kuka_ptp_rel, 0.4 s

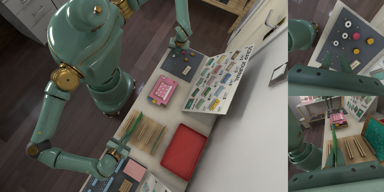R joints 58 78 -51 99 -63 83 68, 474 -300 85, 2 87 -50, 100 0 3, 8. L joints 133 57 -124 119 -107 88 -42, 472 275 63, 0 0 -100, 96 29 -1, 28. Torso joints 186. Base. Camera 577 -313 920, -16 27 -95, 87 50 0

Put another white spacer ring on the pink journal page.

R: PTP_REL {A1 0.01, A2 -0.05, A3 -0.01, A4 -0.11, A5 -0.02, A6 0.08, A7 -0.07}
R: GRIP(0.4)
L: PTP_REL {A1 -2.00, A2 13.37, A3 -0.06, A4 -3.19, A5 -6.58, A6 4.34, A7 -4.82}
